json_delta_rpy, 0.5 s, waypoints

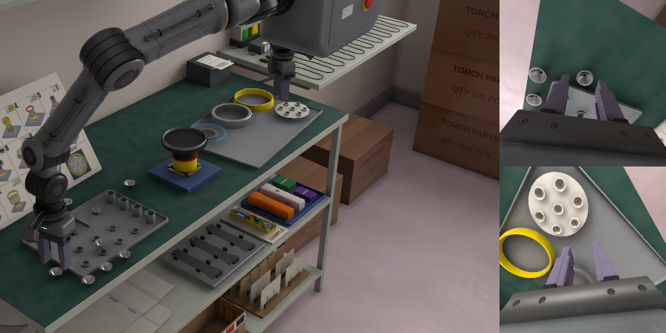R 295 -336 106, -1 1 -100, -83 55 1, 33. L 278 631 56, 0 0 -100, 98 19 0, 43. Base. Camera -791 1467 1125, 47 -71 -53, -82 -57 4

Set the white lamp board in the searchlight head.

{"right": {"position": {"x": -6.8, "y": -73.8, "z": -43.6}, "rotation": {"roll": -0.2, "pitch": -0.1, "yaw": 2.0}}, "left": {"position": {"x": 0.2, "y": 0.1, "z": -0.1}}}
